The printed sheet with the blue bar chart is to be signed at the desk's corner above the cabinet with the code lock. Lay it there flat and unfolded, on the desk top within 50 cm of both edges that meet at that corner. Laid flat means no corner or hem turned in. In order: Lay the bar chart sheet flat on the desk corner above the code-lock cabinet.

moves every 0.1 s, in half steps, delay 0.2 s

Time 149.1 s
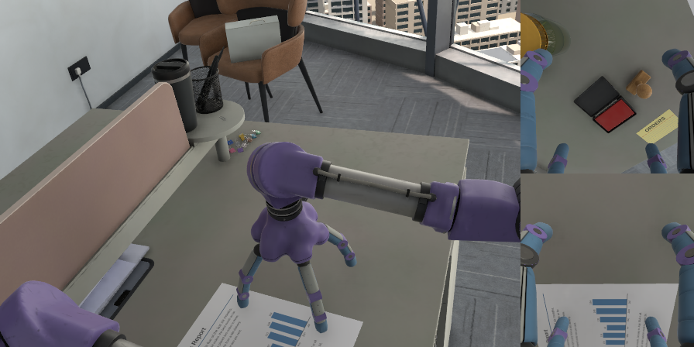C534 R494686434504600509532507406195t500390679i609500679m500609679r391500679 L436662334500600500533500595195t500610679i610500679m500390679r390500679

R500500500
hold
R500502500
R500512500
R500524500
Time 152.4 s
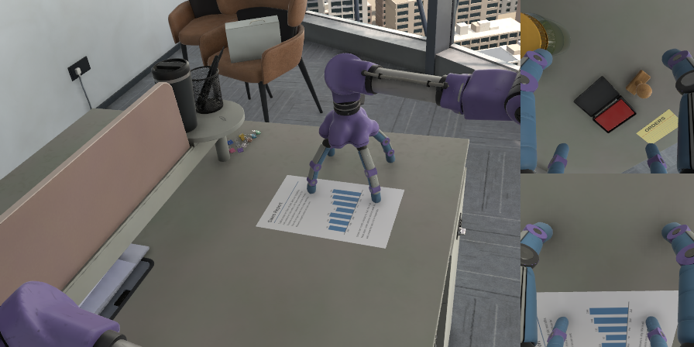C534 R533693529503600505537503407195t500390679i609500679m501609679r390499678 L436662333500600500533500595195t500610679i610500679m500390679r390500679

R512510519m502494502
hold
Rm501494502
hold
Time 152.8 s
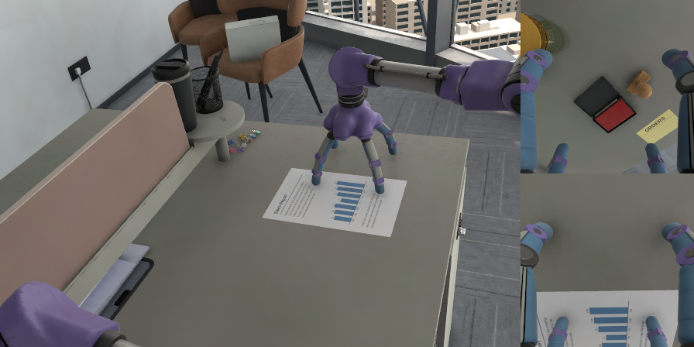C534 R536692535503600506538505408195t500390679i609500679m501610679r390500679 L436662333500600500533500595195t500610679i610500679m500390679r390500679

R504514502506500497500
hold
R504512502r504499501
R506504501
R506492501m501493502
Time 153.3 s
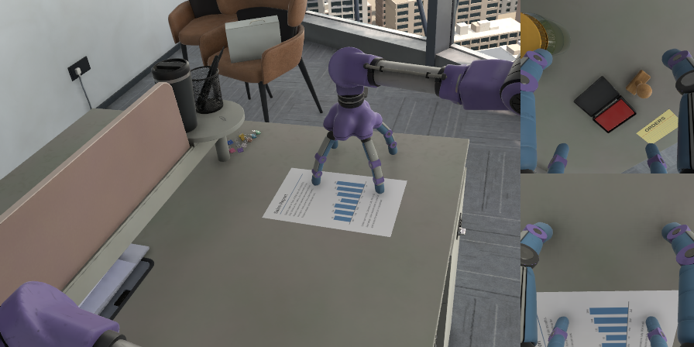C534 R536692535503600506538504408195t500390679i609500679m501610679r390500679 L436662333500600500533500595195t500610679i610500679m500390679r390500679

R504470498
R501442494m499500500r501501500
R505424487m499505498r498501499
R512416479m499506498r497501499
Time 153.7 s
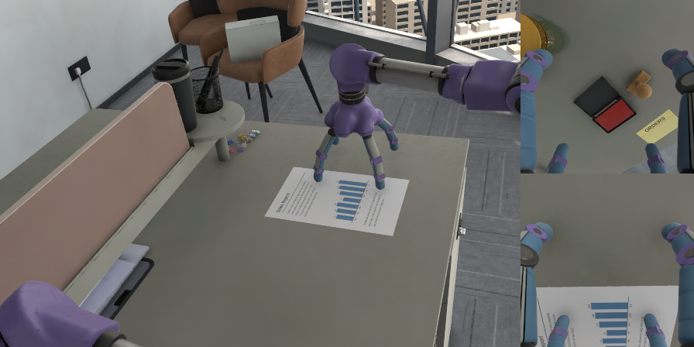C534 R536688535503600508538506408193t500390679i609500679m502603681r393499680 L436662334500600500533500595195t500610679i610500679m500390679r390500679

R515418472
R515428468
R515444472m499501500
R514460477
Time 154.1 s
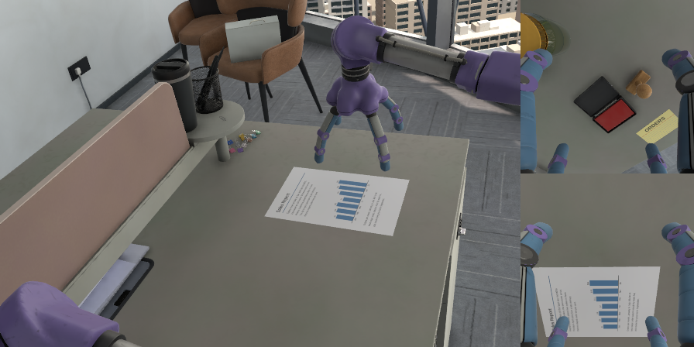C534 R539670530503599510538508408195t500390679i609500679m501609679r391500679 L436662333500600500532500595195t500610679i610500679m500390679r390500679

R509476485
hold
R500498498
hold
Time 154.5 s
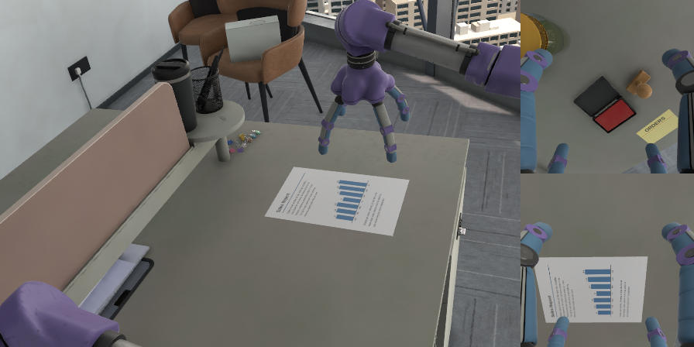C534 R541664526503600509538507408195t500390679i609500679m500610679r391500679 L436662333500600500532500595195t500610679i610500679m500390679r390500679

hold
hold
hold
hold
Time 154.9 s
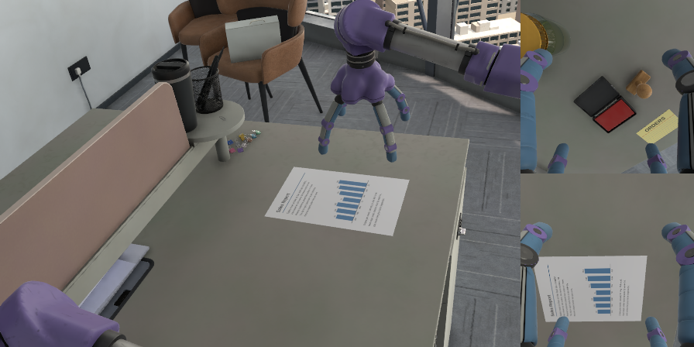C534 R541664526504600509538507408195t500390679i609500679m500610679r391500679 L436662333500600500532500595195t500610679i610500679m500390679r390500679

hold
hold
hold
hold
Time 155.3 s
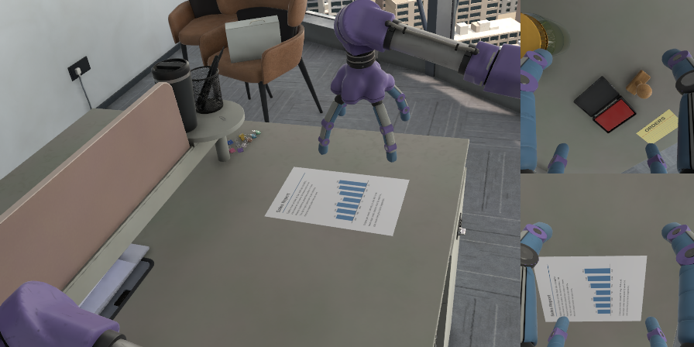C534 R541664526504600509538507408195t500390679i609500679m500610679r391500679 L436662334500600500533500595195t500610679i610500679m500390679r390500679

done
